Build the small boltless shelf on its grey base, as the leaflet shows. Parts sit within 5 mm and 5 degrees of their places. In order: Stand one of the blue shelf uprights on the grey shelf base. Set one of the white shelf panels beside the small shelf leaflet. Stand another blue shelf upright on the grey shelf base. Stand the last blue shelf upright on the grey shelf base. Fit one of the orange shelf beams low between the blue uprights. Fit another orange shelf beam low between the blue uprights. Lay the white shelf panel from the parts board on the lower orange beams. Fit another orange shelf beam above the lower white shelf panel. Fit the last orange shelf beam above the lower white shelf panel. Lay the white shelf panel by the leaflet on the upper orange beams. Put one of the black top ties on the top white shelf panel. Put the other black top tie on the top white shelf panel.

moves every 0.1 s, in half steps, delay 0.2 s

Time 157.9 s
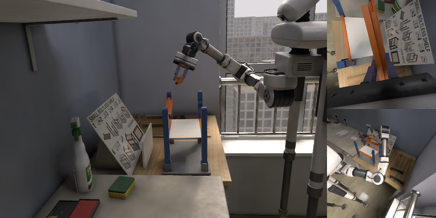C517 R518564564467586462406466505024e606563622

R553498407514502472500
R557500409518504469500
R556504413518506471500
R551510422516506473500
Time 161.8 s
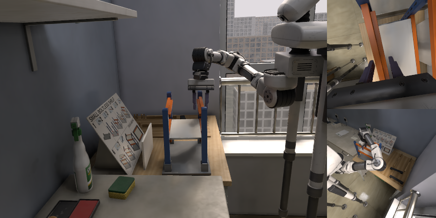C517 R537590532496598481400498506039e593549615

R498450498
R496446501498500502500
R479450505495502509500
R451456513489504520500
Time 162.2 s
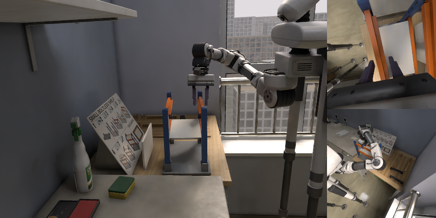C517 R537582532496598481400497506039e593546614

R429464523481504525489e512524510
R414472533477504522500
R407480540472502516500
R407490544467502509500
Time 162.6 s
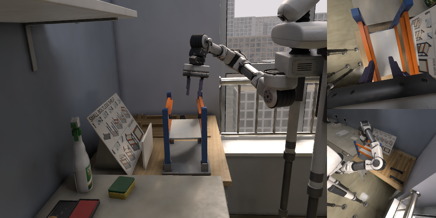C517 R523573536480593469402483511039e594550615

R410502547466502503500
R412512551467500499500
R419522552469498494500
R423532554473496492500
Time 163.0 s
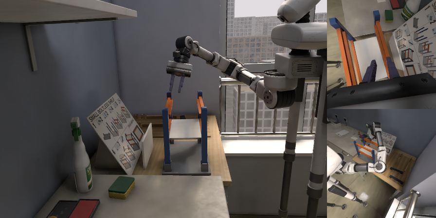C517 R503572546478582447403484515028e588564617

R429542553475496492500
R439556551478496491500
R448572548481496493500
R459582540485496492500
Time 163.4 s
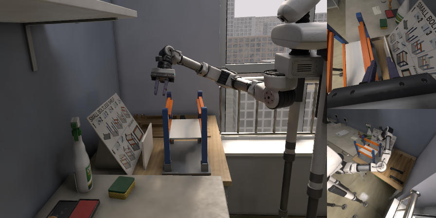C517 R489580556484572433401492515028e579576613

R471592535487496494500
R480596527489496496500
R487600522492496497500
R492600517492496499500
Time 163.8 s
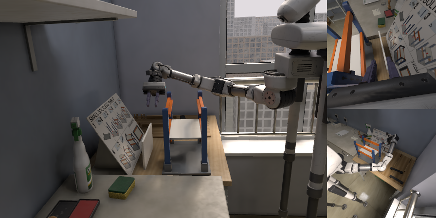C517 R481601565491564423401500511028e574588610

R496598513494498501500
R499588506
R501568504500500500500
R500550502
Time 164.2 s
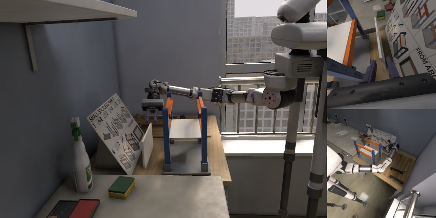C517 R480619568493560420400501509028e574599608

R500532500
hold
hold
hold
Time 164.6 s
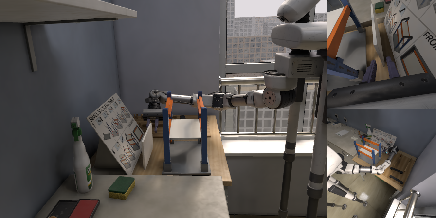C517 R480629568493560420400501509028e574603607

R500500500
R500502498
R498512484
R497524468
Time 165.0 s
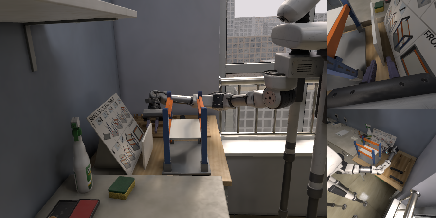C517 R480629568493560420400501509028e574603607

R498532458
R496530458
R497522466
R499516478
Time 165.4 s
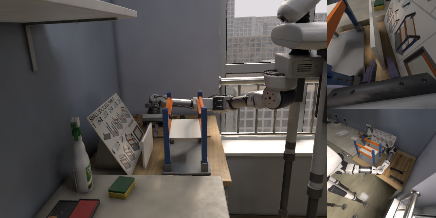C517 R479635560493560420400501509028e574607605

R498510488
R499506494
R499502496
hold
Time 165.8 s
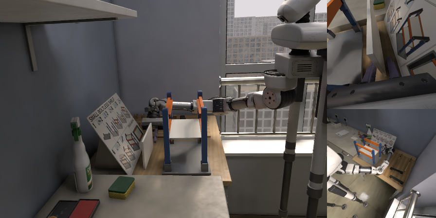C517 R479637557493560420400501509028e574609604

hold
R500500500500500500472
hold
hold
hold
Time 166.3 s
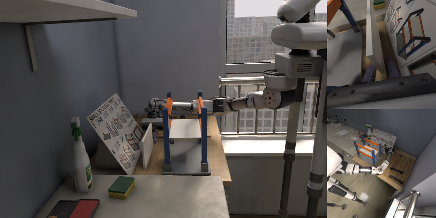C517 R479637556493560420400501509021e574609604

hold
hold
R500496500
R500490500
R500478500
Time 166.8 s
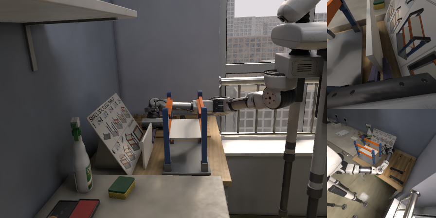C517 R479637556493560421400501509008e574608604

R500462500
R500454500
R500454500496500501500
R500466500
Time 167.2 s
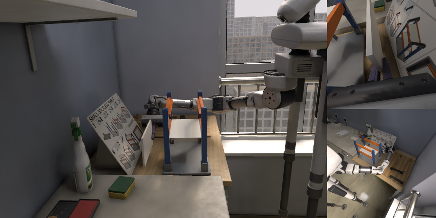C517 R479629557493560421400501509008e574605605

R500484500
hold
hold
R500478500e499482506
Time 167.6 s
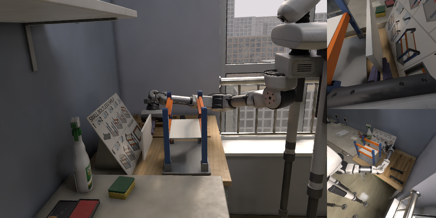C517 R479626557493560420400501509008e573604606

R500452500e497470508
R502428502e493464507
R502416500
R500404498500500502500
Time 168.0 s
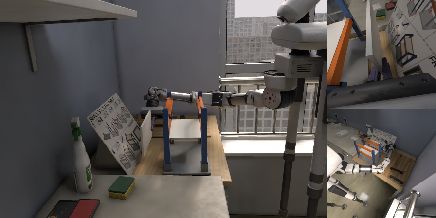C517 R479617557493560420400501509008e573598607

R497398496503502508500
R495400495509504517500
R495408493514504524500
R497416490516504530500
